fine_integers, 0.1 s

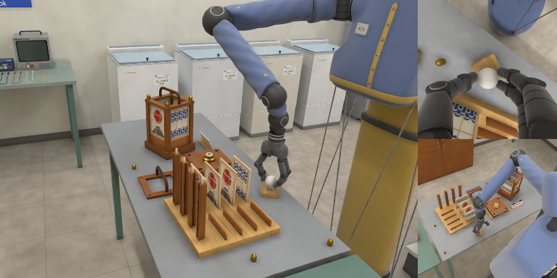R 532 -30 868, 0 0 -100, -43 90 0, 38, tips 0 -32 177, 15 29 179, -15 29 178. Base. Camera 1362 958 1620, -43 -80 -42, -89 46 4
53234,-3023,86822,-6935,30612,64,3831,0,-3172,17677,1517,2893,17861,-1517,2923,17840,0,0,0

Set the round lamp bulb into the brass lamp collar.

53232,-3023,86812,-6934,30613,58,2270,0,-2387,17474,1517,2354,17707,-1517,2472,17689,2,4,-4
